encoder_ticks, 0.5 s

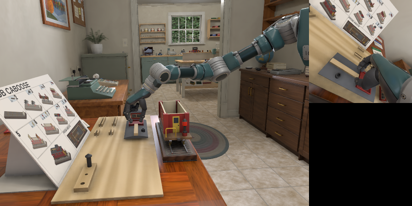R joints 53 31 -44 59 29 -60 33, 736 -290 61, 3 -2 -100, 97 -24 3, 25, tips 15 27 124, 23 67 126, 6 67 125, -10 40 66, -21 39 60. Torso joints 672. Base. Camera 936 652 358, -28 -93 -23, -95 30 -3
2655,2396,1552,2724,2383,1364,2425,25,15,27,124,23,67,126,6,67,125,-10,40,66,-21,39,60,672,0,0,2048

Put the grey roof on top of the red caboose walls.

2643,2387,1553,2698,2386,1397,2415,26,15,26,124,23,67,126,6,67,125,-11,40,66,-22,39,60,672,0,0,2048
